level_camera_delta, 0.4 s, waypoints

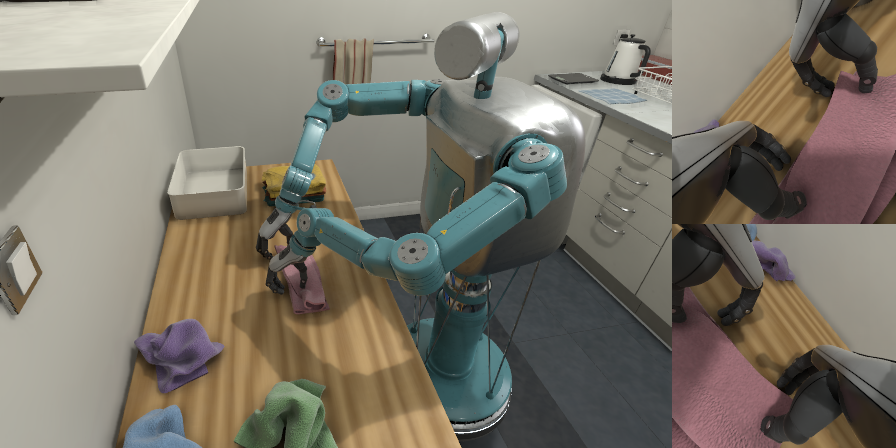R -162 748 956, 15 99 7, -89 17 -42, 42, tips 15 18 124, 21 75 126, 4 75 125. L -114 748 814, 17 98 0, 98 -17 2, 41, tips 15 -19 124, 21 -75 125, 4 -75 125. Base. Camera 772, 0 56 83, 100 0 0

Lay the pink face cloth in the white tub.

R500502500500500500499t500499500i500500500m500501500 L501502500500500500501t500500501i500499500m500499500 B500500500
